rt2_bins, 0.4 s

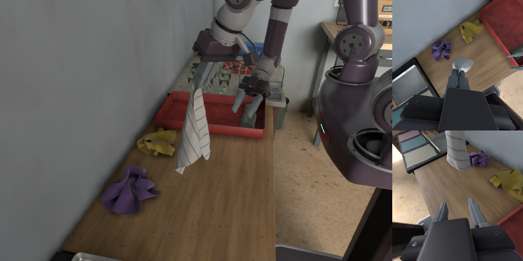R 365 -161 954, 30 74 -60, 93 -37 1, 50. L 453 64 1152, 41 -13 -90, -65 -74 -19, 7. Base. Camera 297 685 1419, 23 -81 -55, -97 -26 -2

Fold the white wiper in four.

0 128 128 128 128 128 128 120 128 128 130 111 135 165 235 128 128 128
